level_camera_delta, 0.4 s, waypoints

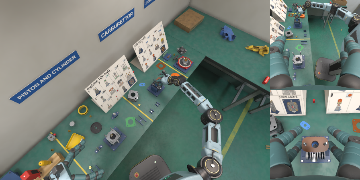R 190 976 584, -55 68 48, 66 0 75, 49, tips 19 -33 131, 19 32 131, -19 33 131, -19 -33 131. L -168 577 -6, 69 50 52, 66 -13 -74, 112, tips 19 66 131, 19 -66 131, -19 -66 131, -19 66 131. Base. Camera 1144, 0 90 44, 100 0 0

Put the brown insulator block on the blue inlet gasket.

R500513501500500500501t500500500i500501500m500480496r500522495 L499500500500500500500 B500500500
